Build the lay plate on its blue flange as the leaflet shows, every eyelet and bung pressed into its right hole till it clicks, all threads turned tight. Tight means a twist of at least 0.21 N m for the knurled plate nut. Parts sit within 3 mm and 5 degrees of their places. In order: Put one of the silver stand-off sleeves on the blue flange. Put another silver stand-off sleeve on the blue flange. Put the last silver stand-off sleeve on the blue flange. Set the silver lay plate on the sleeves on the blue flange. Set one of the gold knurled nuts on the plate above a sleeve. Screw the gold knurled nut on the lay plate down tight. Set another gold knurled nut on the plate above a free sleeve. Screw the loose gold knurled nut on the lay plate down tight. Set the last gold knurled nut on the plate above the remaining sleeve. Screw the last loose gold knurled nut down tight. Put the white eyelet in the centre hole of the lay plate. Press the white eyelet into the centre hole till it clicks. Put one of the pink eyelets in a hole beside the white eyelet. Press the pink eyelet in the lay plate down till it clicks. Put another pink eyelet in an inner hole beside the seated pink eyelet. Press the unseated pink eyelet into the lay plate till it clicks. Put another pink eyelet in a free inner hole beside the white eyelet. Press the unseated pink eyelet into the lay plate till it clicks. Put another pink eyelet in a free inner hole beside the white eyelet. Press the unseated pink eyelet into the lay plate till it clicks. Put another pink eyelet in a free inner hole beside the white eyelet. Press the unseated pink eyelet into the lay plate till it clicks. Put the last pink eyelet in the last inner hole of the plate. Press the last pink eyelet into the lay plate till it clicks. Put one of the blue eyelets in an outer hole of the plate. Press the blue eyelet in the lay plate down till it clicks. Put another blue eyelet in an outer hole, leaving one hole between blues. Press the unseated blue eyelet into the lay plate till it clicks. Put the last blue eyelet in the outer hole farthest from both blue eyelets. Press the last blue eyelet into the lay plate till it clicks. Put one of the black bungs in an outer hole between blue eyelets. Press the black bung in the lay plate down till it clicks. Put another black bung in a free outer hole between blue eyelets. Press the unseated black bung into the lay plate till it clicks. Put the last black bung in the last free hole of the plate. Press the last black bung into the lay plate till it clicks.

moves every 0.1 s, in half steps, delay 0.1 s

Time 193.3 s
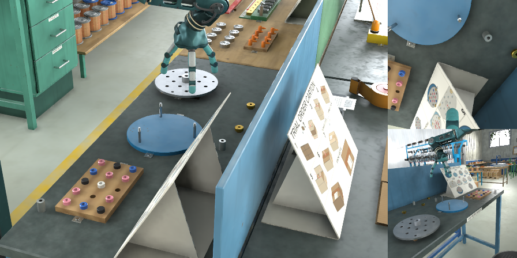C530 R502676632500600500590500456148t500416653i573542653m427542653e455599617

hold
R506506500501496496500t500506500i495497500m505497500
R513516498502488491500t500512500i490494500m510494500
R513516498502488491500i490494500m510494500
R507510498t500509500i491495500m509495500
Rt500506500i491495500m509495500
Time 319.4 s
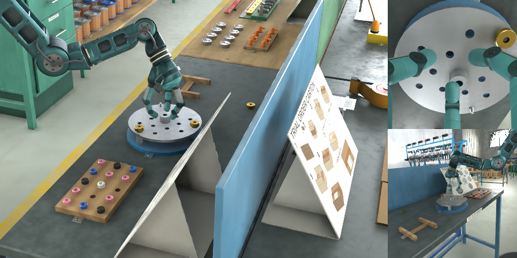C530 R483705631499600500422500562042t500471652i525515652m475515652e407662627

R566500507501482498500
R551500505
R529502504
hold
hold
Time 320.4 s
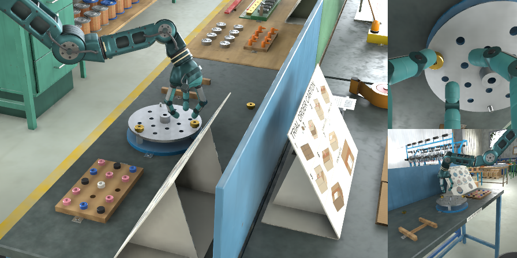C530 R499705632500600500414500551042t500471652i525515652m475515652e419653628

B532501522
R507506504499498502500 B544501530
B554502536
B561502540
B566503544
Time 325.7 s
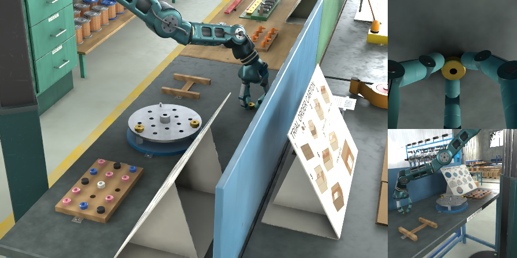C530 R553729690500600500403500523024t500480652i517510653m482510653e481648665

R503496500t500521489i475485483m526485483
R503476500500496500500
R501452498500492500500t500519490m526485483
R495422496500482500500
R487400491500472500500
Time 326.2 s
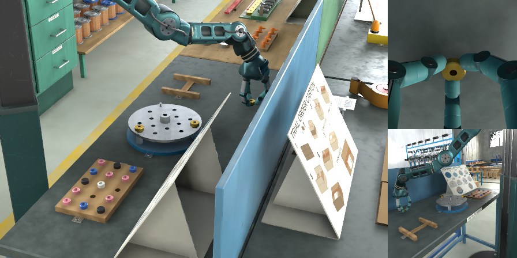C530 R553726690500600500402500521020t500483652i516509652m483510652e479650664

R471396478500464500500
R455408464500464500500
R435442446500466500500
R423476436499470502500
R429496441500480503500
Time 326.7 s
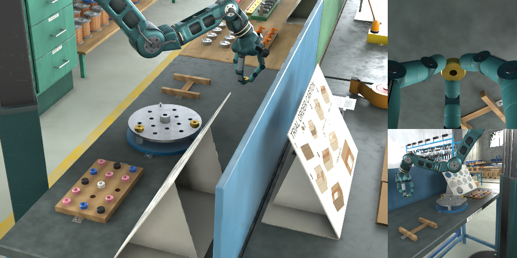C530 R544702683501600500400501492020t500483652i516509652m483510652e468661655

R447500457
R471502478
R491502492
hold
hold
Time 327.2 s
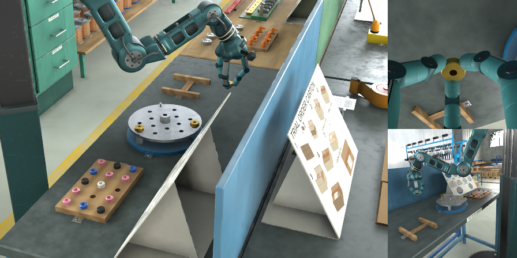C530 R533702674500600500401500484020t500483652i516509652m483510652e458668648

B499500500
B493500502
Ri476487485 B480500507
B465499516
B452498527
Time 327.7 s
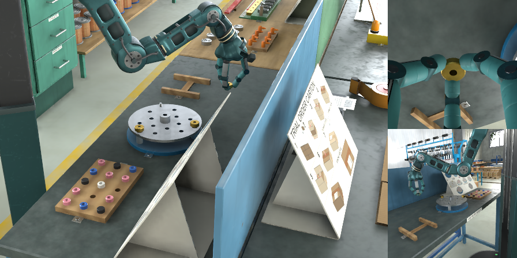C530 R531702672499600500401499485020t500483652i516509652m483510652e455667647

R487492499i476487484m526484482 B443497531
Ri476488484 B438497531
Ri476488485 B437496530
Ri476488485 B440496528
Ri476488485 B446496523
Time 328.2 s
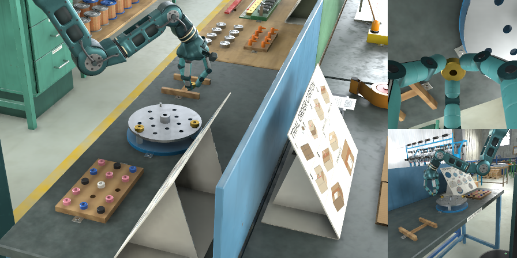C530 R503701671500600500402500479020t500483652i516509651m483510652e427667640

Ri476488485 B456497516
R503502500i476488485m526484482 B469497510
Ri476488485m526484482 B484497505
Ri476488485m526484482
Ri476488485m526484482
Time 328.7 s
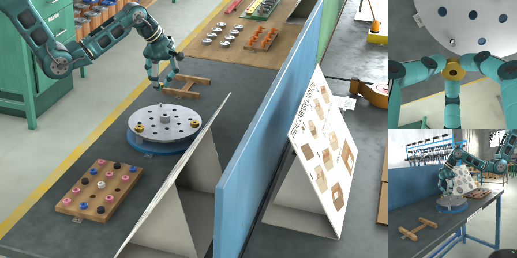C530 R477701668500600500404501472020t500483652i516509652m483510652e407668634

Ri476488485m526484482
Ri476488485m526484482
Ri476488485m526484482
Ri476488485m526484482
Ri476488485m526484482
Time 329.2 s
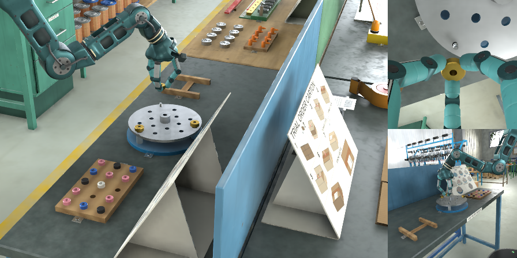C530 R479702669500600500404500472020t500483652i516509652m483510652e408667634

Ri476488485m526484482
Ri476488485m526484482
Ri476489485m526484482
R497500497i476489485m526484482 B500500500
R495508496i475489485m526484482
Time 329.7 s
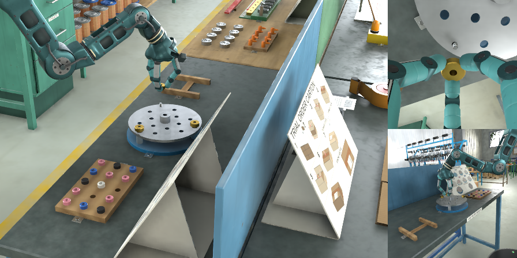C530 R479702669500600500404500472020t500483652i516509652m483510652e408667634

R497518495i475489485m526484482
R498526496t499518490i475489485m526484482
R501524498t499518490i475489485m526484482
R500514500t499518490i475489485m526484482
Rt499518490i475489485m526484482
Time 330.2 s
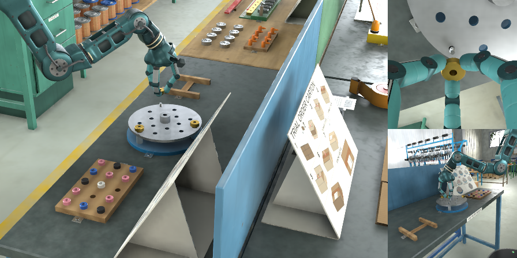C530 R478706668500600500404500472020t500483652i516509652m483510652e406668633

Rt499518490i475489485m526484482
Rt499518490i475489485m526484481
R500504500t499518490i475489485m526484481
R503518500t499518490i475489485m526484482
R503530500t499518490i475489485m526484482
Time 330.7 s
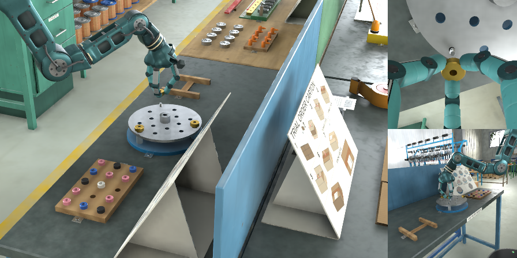C530 R478707668500600500404500472020t500483651i516509652m483510652e406668633

R500532500t499518490i475489485m526484482
R500530500t499518490i475489485m526484482
R500524500t499518490i475489485m526484482
R500518500t499518490i475489485m526484482
R500510500t499518490i475489485m526484482
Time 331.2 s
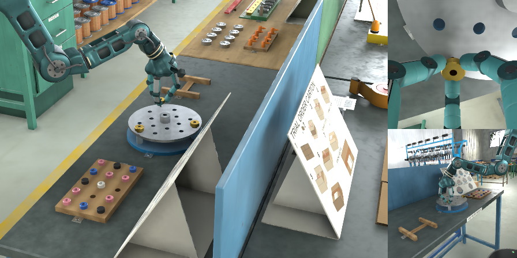C530 R479715668500600500404500472020t500483651i516509652m483510652e405669633

Rt499518490i475489485m526484482
Rt499518490i475489485m526484482
Rt499518490i475490485m526484482
R500500500500512500500t499518490i475490485m526484482
R500500500500548500500t499518490i475490485m526484482
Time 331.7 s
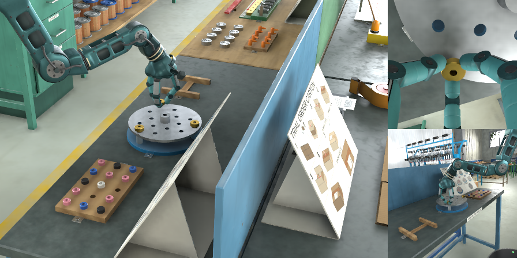C530 R479716668500600500404500472020t500483651i516509652m483510652e404669632

R498500499500582500500t499518490i475490485m526484482
R498500499500600500500t499518490i475490485m526484482
R498502499498602499500t499518490i475490485m526484482
R500500500498602499500t499518490i475490485m526484482
R500500500500602500500t499518490i475490485m526484482
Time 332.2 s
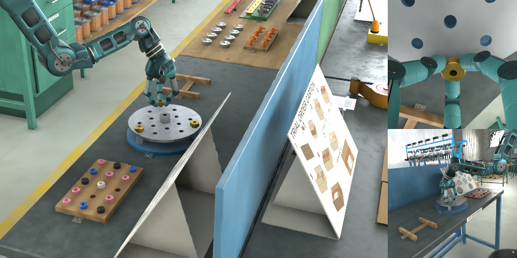C530 R478716667500600500411500546020t500483651i516509652m483510652e407667638

R500500500500602500500t499518491i475490486m526484482
R500500500500602500500t499518491i475490486m526484482
R499500502500602500500t499518491i475490486m526484482
R500500500500590500500t499518490i475490485m526484482
R500500500500554500500t499518490i475490485m526484482
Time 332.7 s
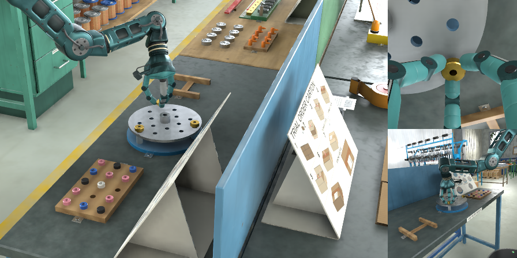C530 R478716667501600500480500598020t500483652i516509652m483510652e418658647

R500500500500520500500t499518490i475490485m526484482
Rt499518491i475490485m526484482
Rt499518491i475490486m526484482
Rt499512494i483493491m518489489
Rt500503499i496498498m505497498
Rt500499500i501500500m499500500
Rt500499500i501501500m499501500
R500502500502488501500t500498500i501501500m499501500
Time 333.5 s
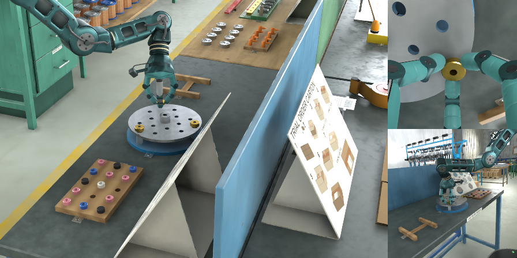C530 R478716667501600500496500600024t500481652i517510652m481511652e422655648

R500502500502454501500t500498500i502501500m499501500
R500502500500420500500t500492500i506504500m494503500
R500500500498404499500t500490500i508505500m492504500
R500498500498402499500
R498498499500402500500i504502500m497502500
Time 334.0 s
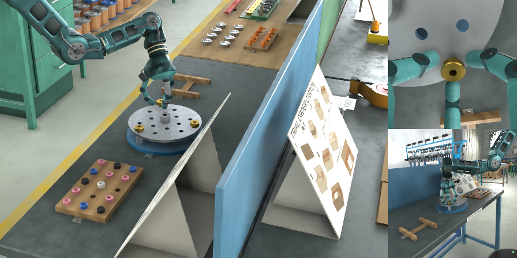C530 R478716668500600500444500583039t500473652i524514652m476514652e415661645

R498500499500402500500
R498502499500402500500
R500502500500402500500
R500500500500402500500
R497500497501414498500
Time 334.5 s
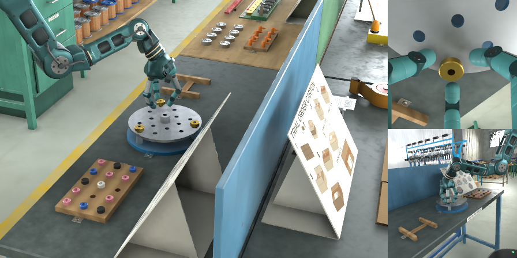C530 R478716668499600500400499510044t500470652i526515652m474515652e406668636

R490500496501448498500
R482500493
R483502483
R485502474
R480502474
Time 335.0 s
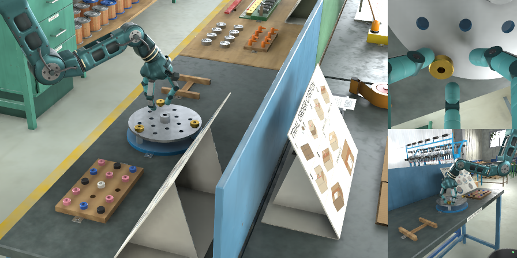C530 R475716665500600500402501478045t500468653i526515652m474515652e401670631

R473500482
R468500491t500504499
R465500504t500506499
R466502518t500507499
R475500532t500507499
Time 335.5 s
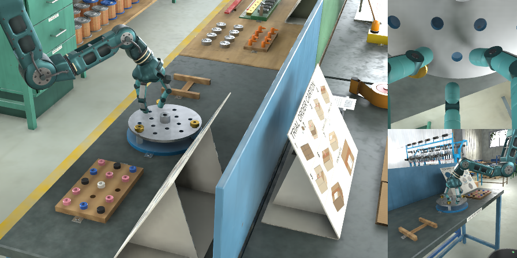C530 R469716661501600500402501479047t500466653i526515652m474515652e395672628

R485500545
R502500547500496500500
R520502535
R531502522t500495501
R536500505t500494501
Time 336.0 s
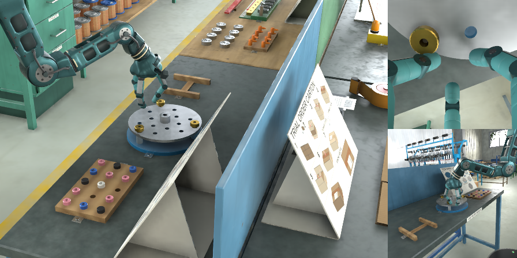C530 R468716670500600500402500478039t500477651i526515652m474515652e396672630

R536500492t500492502
R531500482t500492502
R525500468t500493502
R509500463
R496500465
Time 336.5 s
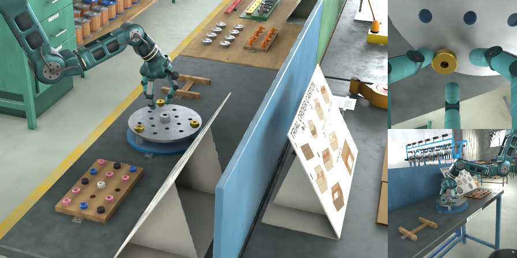C530 R475716667500600500402500478046t500467653i526515652m474515652e401670632

R481500476t500502499
R473500485t500503499
R468500494t500504499
R468500504
R469502518t500507498
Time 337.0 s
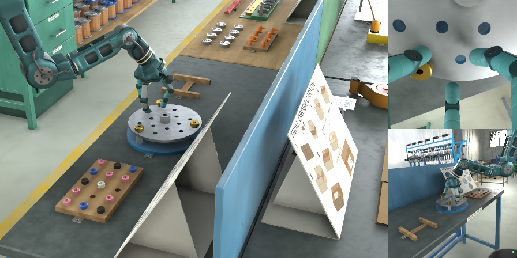C530 R471716661501600500402500479047t500465653i526515652m474515652e396672628

R474500533t500507498
R486500546t500505499
R503500545
R521502534t500497501
R531502519t500495502
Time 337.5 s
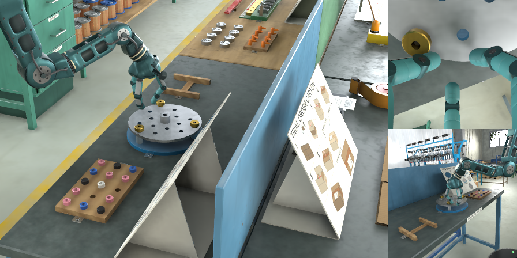C530 R467716669500600500402500479040t500476651i526515652m474515652e395672629

R536502505t500494502
R535500493t500492503
R533500481t500491502
R528500471t500492502
hold
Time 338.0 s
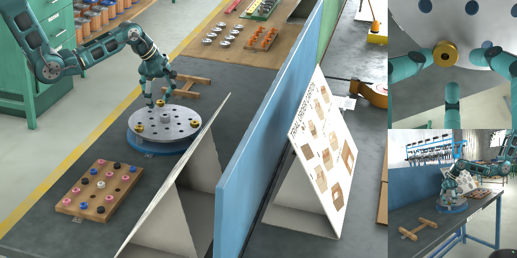C530 R474716669500600500403500478045t500468653i526515652m474515652e401670632

R505500491t500500501
R500500500t500503499
hold
Rt500503499
hold
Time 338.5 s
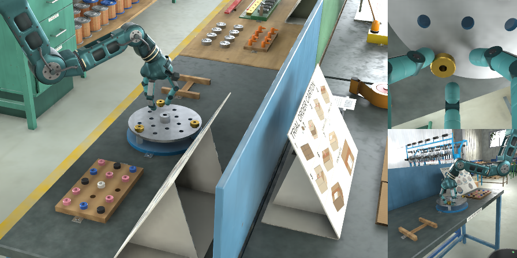C530 R476716667500600500402500478045t500468653i526515652m474515652e401670632

R500500500
R499500502
hold
hold
Rt500502499
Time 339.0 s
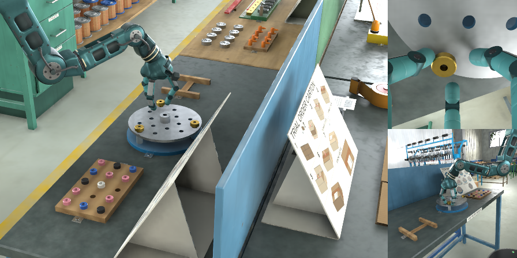C530 R476716667500600500402500478045t500469653i526515652m474515652e401670632

hold
R498500490
R493500478
R485500471
R476500476
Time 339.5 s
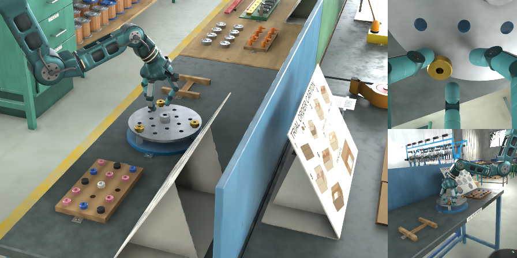C530 R475716665500600500402500478045t500468653i526515652m474515652e401670631

R468500485t500504499
R464500495t500506499
R464500511t500508498
R469500526
R482500540t500505499
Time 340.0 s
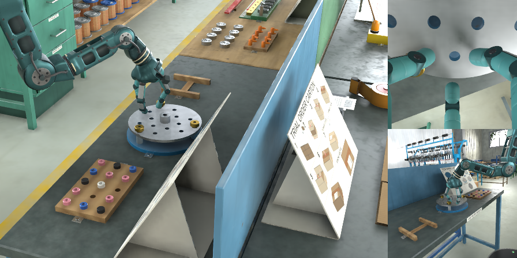C530 R468716662500600500402500479043t500472652i526515652m474515652e395672628

R497502543
R514502536t500497501
R526502525t500495502
R532500512t500494502
R534498500t500491503
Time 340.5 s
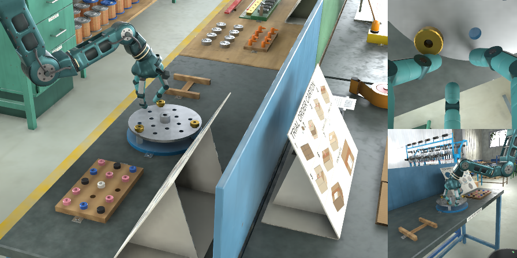C530 R469716671500600500402500478039t500477650i526515652m474515652e397671631

R535500488t500490503
R531500477t500491502
R516502466
R502500464t500499500
R487498470t500503499
